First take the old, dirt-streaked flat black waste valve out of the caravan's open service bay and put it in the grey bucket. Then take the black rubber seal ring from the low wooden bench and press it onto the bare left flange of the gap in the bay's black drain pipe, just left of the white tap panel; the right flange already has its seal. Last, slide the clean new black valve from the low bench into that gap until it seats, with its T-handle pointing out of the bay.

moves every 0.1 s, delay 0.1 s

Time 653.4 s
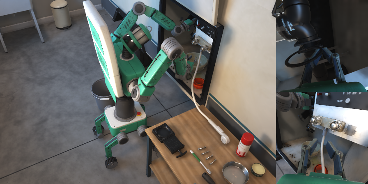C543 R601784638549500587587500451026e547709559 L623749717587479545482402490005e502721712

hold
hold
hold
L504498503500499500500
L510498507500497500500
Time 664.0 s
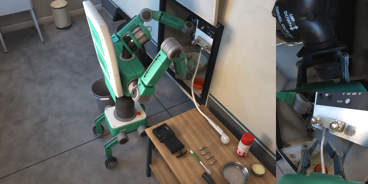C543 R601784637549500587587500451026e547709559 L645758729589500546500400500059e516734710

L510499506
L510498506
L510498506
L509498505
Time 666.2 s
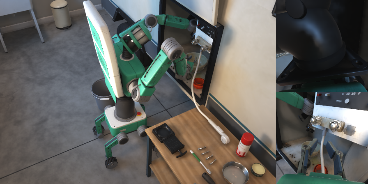C543 R601784637549500587587500451026e547709559 L656758735589500546500400500059e523745708

hold
L496499504e502505503
L496499500
L491499496
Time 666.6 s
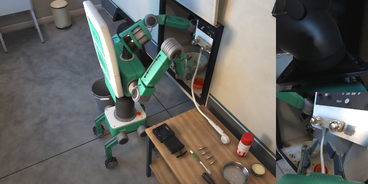C543 R601784637549500587587500451026e547709559 L656758735589500546500400500059e523745709

L484499491
L476497486
L470497484
L468498483e480476505
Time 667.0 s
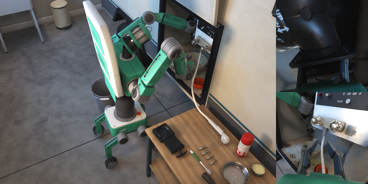C543 R601784638549500587587500451026e547709559 L648758730589499546499400500059e517736709

L467499484e480479505
L465499481500498500500e481479500
L462499478500496500500e482478493
L455498470500492500500e483475482
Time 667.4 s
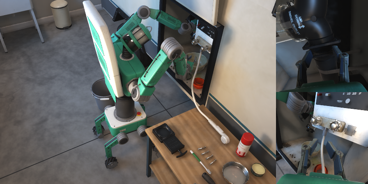C543 R601784638549500587587500451026e547709559 L633758722587499548499400499059e508726710

L449498464500488501500e484476471
L446498460500485501500e485478464
L445498457500484500500e488481461
L446499460500484500500e489484462
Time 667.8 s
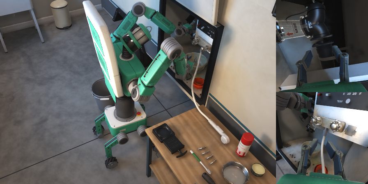C543 R601784637549500587587500451026e547709559 L612758707577499563499400499059e500716697

L449500463500485500500e490488464
L467500477500489501500
L487499491
L498500500499498500500
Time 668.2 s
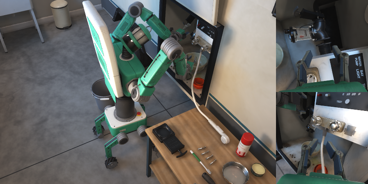C543 R601784637549500587587500451026e547709559 L598758696568499574500400499059e497712687

L499499501
hold
R499498501500500500540 L496501502499501501500
R499498501500500500540 L483514511495507506500
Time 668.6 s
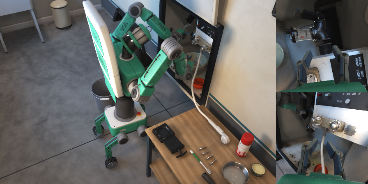C543 R601784637549500587587500451026e547709559 L598759697568500574500400500059e497712687

R498498501500500500540 L468529520490513512500
R497498501500500499540 L459539523487515515500
R498498501500500499540 L460545520486514516500e468499558
R500499500500500500540 L464554512486511518500e480507550
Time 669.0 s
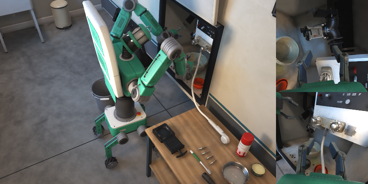C543 R601784638549500587587500451067e547709559 L583774704578525557521403514059e483708708

R500499500500500500540 L467562505487508519500e493511538
R500499499500500500540 L469568500488505520500e505514528
R499499499500500500527 L469570498488504521500e512517525
L469571497487503521500e516520524
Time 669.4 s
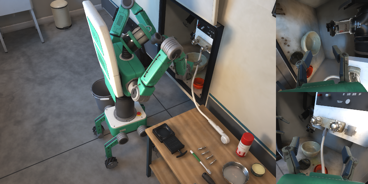C543 R601784637549500587587500451116e548710559 L570802705571555543548417527059e483714721

R499498500 L470570497487503521500e519523523
L470570497488503521500e521527522
L471565497489503519500e521528521
L480541498493502513500
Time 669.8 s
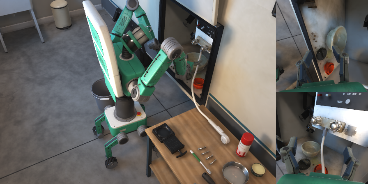C543 R601784638549500587587500451116e548710559 L558831704553580529570439537059e491724730

L492514499497501505500
hold
L499498499
hold
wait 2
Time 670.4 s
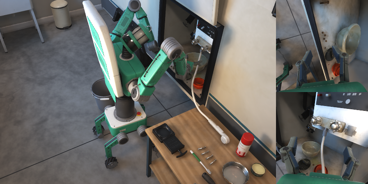C543 R601784638549500587587500451116e548709559 L556835704550583526573444538059e493726731

L501498499
hold
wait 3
R498498501500499500500
R495498504501497499500
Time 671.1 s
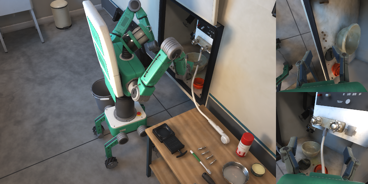C543 R601784638548500587587500452116e548709559 L556835704550583526573444538059e493726731

R491497507502495497500e510506497
R488496510503492496500e515508492 L500499500
R486494512504490494500e519511488
R483491513505488492500e522514485
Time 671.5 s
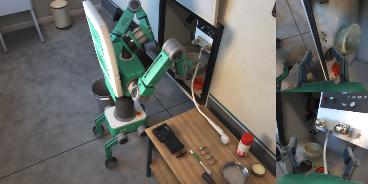C543 R597783641541495591591498459116e552712556 L557835704550583526573444538059e493726731

R480489512507487491500e525517482
R478485511509486489500e528520479
R478481508511486487500e530524477
R478476503514487484500e531528474
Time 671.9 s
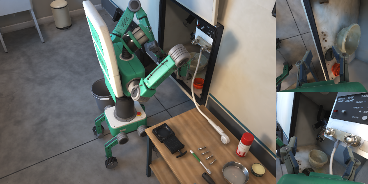C543 R589778647522481596596487476116e563720548 L557835704550583526573444538059e493726731

R479472496517488482500e531532471
R482470489520490479500e530537468
R485469481522492477500e528541465
R488469472524496475500e525545463
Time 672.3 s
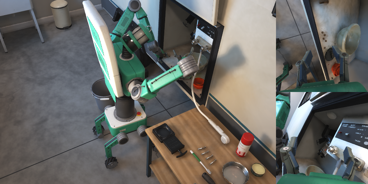C543 R581767645499455589593466484116e574734534 L557835704550583526573444538059e493726731

R492470462526499473500e521547461
R496475453528503471500e517550459
R499482446529508469500e511552458
R500490440529512468500e504552455
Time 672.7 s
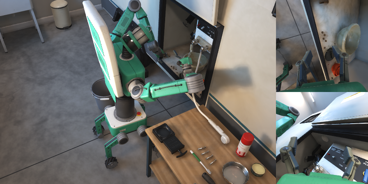C543 R579756628477430568574442466116e581753517 L557835704550583526573444538059e493726731

R501499436527516467500e497551455
R501508434526519465500e490549454
R500518434524521464500e483548454
R499527435521523463500e477542457
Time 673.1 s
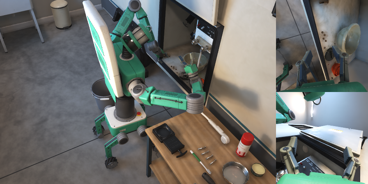C543 R579757602455425549530436429116e577774497 L557835704550583526573444538059e493726731

R498534438517525462500e470537457
R497541440513525461500e465531459
R497547442509524461500e461525461
R497550444505523461500e457519465 Le501501499
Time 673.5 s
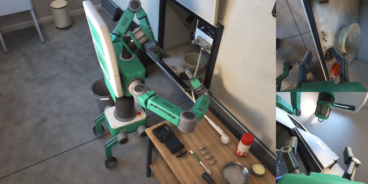C543 R579773576437444553470454416116e561787479 L557835704550583526573444538059e492726731

R497551444500521462500
R497552443495519463500
R496551441491516465500e452500475 Le503501499
R495548439488514467500e452495478
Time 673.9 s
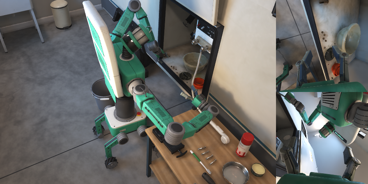C543 R579795553435479573429481432116e541790466 L557835704550583526573444538059e493726731

R494544437484511469500e454488483 Le502500499
R493537435482508472500e456485487
R491531435480505476500e461482491
R489523435479504479500e462482493
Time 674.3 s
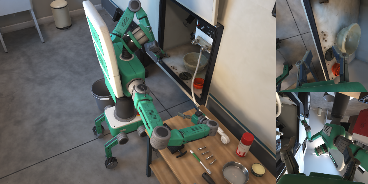C543 R576813526448522582416500446116e522784460 L557835704550583526573444538059e493726731

R487517437478502483500e466480496
R486511440479501486500e471477499
R486506445480499489500e475479501
R486500451482499491500e478483501
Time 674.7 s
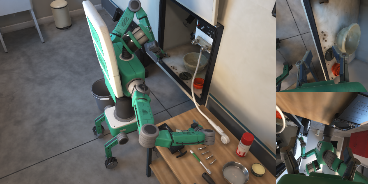C543 R571820500459555573414505448116e508775459 L557835704550583526573444538059e492726731

R487497457485499493500e482484502
R488496464487499495500e485484503
R489495473489498496500e490490502
R492494481492499497500e493491502
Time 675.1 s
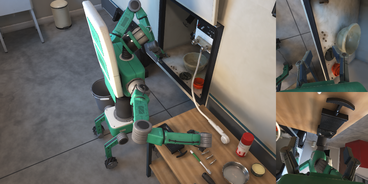C543 R566820483464573559415502447116e501769460 L557835704550583526573444538059e493726731

R495496489495499499500e497496501
R497498495e502500500
Re502500500
hold
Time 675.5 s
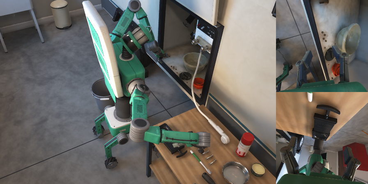C543 R565819479465576554416500446116e500768460 L557835704550583526573444538059e493726731

hold
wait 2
R499498501
R499498502
hold
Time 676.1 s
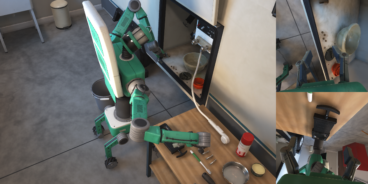C543 R565819479465576554416500446116e500768460 L557835704550583526573444538059e493726731

hold
hold
R493511510500501500500
R487524519
R484530524500502499500
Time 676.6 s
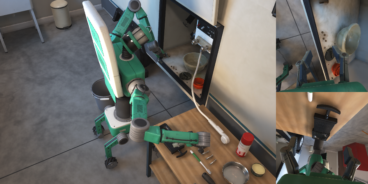C543 R563822482465576554416500446116e498768460 L557835704550583526573444538059e493726731

R484529523
R485528522
R486527521500501500500
R487525520
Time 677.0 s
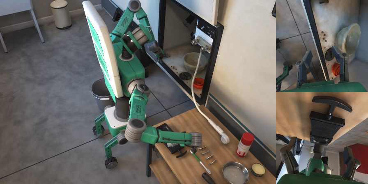C543 R557835491466577555415500447116e494769460 L557835704550583526573444538059e493726731

R488523518
R489520516e500499500
R491517514
R492515513
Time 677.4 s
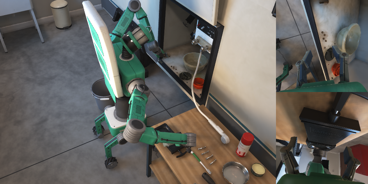C543 R553845498466576555415500448116e494769460 L557835704550583526573444538059e493726731

R493513511
R495507507
hold
R499499501
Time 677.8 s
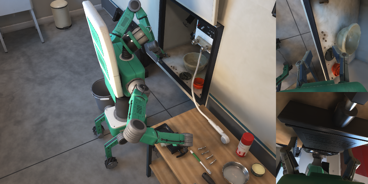C543 R551850502466576555415500448116e494770460 L557835704550583526573444538059e493726731

R499499500500500499460
R499498500500500499460
R499498500500500500460
hold
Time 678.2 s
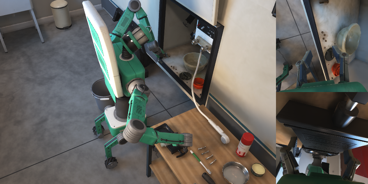C543 R551850502467577555415501448116e493770460 L557835704550583526573444538059e493726731

R499499501500500500460
R499500501500500500460
R499499501500500499490
R499499501500500499490
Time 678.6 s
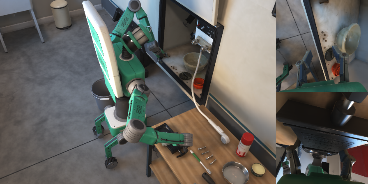C543 R550850502467577555415500448097e494770460 L557835704550583526573444538059e493726731

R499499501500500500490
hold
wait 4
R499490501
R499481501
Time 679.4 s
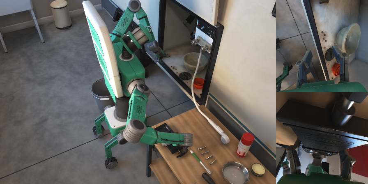C543 R550849502466576555415500448097e493770460 L557835704550583526573444538059e493726731

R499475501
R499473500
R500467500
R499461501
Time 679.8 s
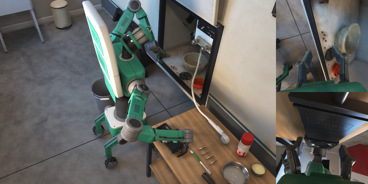C543 R551838502467577555415500448097e489768461 L557835704550583526573444538059e493726731

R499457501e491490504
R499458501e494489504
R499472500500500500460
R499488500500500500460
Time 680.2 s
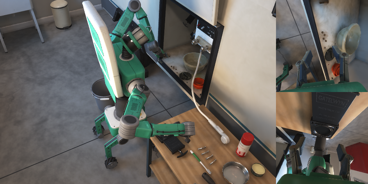C543 R551823502467577554415500448087e486764463 L557835704550583526573444538059e493726731

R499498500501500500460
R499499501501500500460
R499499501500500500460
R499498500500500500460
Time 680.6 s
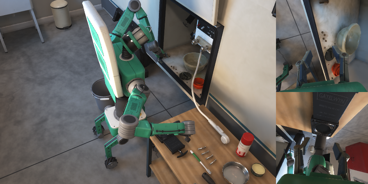C543 R550823502467577555415500448047e485764463 L557835704550583526573444538059e493726731

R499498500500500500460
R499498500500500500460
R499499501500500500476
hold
